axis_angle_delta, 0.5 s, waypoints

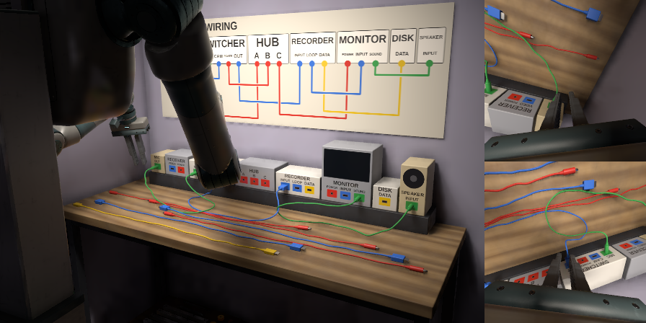R 681 19 111, 36 12 -92, 42 86 28, 20. L 706 369 110, 29 1 -96, -31 95 -9, 20. Base. Camera -599 -724 515, 86 44 -24, 45 -89 -3

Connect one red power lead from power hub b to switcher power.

right position: -6.6 -19.1 -0.6; rotation: -0.12 0.10 -0.99 31.4
left position: -5.6 3.6 -0.9; rotation: -0.17 -0.11 0.98 35.3
